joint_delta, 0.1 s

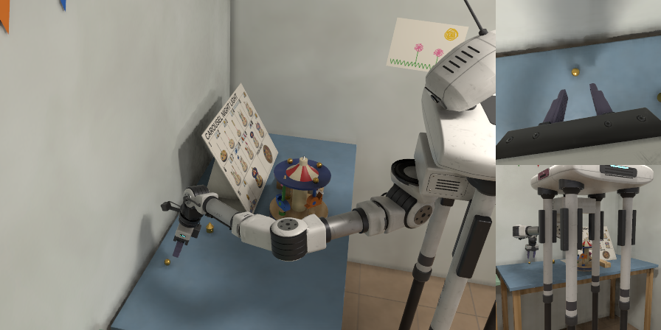R joints -38 86 97 76 104 70 -46, 915 10 874, 30 2 -95, 9 -100 1, 43. Torso joints 682. Base. Camera 462 1148 1912, 17 -84 -51, -98 -21 3

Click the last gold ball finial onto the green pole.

R541488496410494485536500 B500500500
